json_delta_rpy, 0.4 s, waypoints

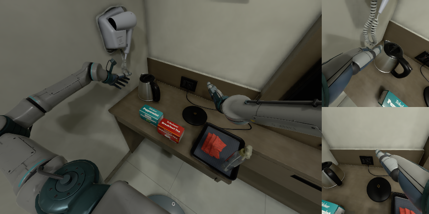R 579 66 226, 15 68 -72, 99 -17 5, 26, tips 56 104 74, 27 140 92, 4 150 97, -17 142 93, -40 121 80. L 537 470 188, 36 -62 -70, -63 -71 31, 27, tips 69 -87 87, 31 -125 107, 6 -133 112, -21 -126 108, -45 -107 94. Camera 120 37 627, 59 32 -74, 47 -88 0

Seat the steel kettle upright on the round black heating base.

{"right": {"position": {"x": 2.2, "y": 21.5, "z": -14.9}, "rotation": {"roll": 11.0, "pitch": 3.7, "yaw": -12.7}, "thumb": {"thumb_x": 0.8, "thumb_y": 0.2, "thumb_z": 0.2}, "index": {"index_x": 0.0, "index_y": -0.8, "index_z": 0.0}, "ring": {"ring_x": 0.1, "ring_y": 0.0, "ring_z": 0.0}, "little": {"little_x": 0.0, "little_y": 0.0, "little_z": -0.2}}, "left": {"position": {"x": 43.1, "y": 6.7, "z": -45.5}, "rotation": {"roll": -14.1, "pitch": -3.0, "yaw": 9.1}, "grip": 0.29, "thumb": {"thumb_x": -0.5, "thumb_y": 0.1, "thumb_z": 0.2}, "index": {"index_x": 0.1, "index_y": 0.0, "index_z": 0.0}, "middle": {"middle_x": 0.0, "middle_y": 0.0, "middle_z": -0.1}, "ring": {"ring_x": -0.1, "ring_y": 0.1, "ring_z": 0.0}, "little": {"little_x": 0.3, "little_y": 0.7, "little_z": 0.2}}}
